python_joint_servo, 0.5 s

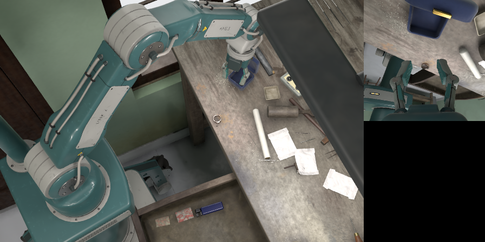R joints -7 40 94 -5 60 -24, 518 50 76, -23 -10 -97, 55 -83 -5, 40. Camera 128 -508 1312, 15 39 -91, 86 -51 -7
arm.servo_j([-0.126, 0.701, 1.635, -0.080, 1.051, -0.415])
arm.gripper.move(0.040)

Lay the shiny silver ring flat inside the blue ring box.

arm.servo_j([-0.028, 0.502, 2.038, -0.014, 0.644, -0.861])
arm.gripper.move(0.033)
